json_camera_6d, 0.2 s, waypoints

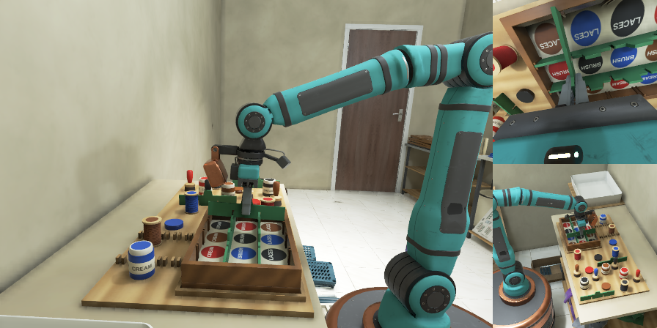R 0 114 762, -7 97 21, -4 21 -98, 4. Camera 366, 3 -98 -21
{"arm": {"position": [0.000, 0.114, 0.762], "rotation": [0.997, 0.078, -0.027, -0.043, 0.208, -0.977], "gripper": 0.004}}

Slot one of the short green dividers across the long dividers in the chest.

{"arm": {"position": [0.001, 0.119, 0.762], "rotation": [0.997, 0.078, -0.018, -0.034, 0.208, -0.977], "gripper": 0.000}}
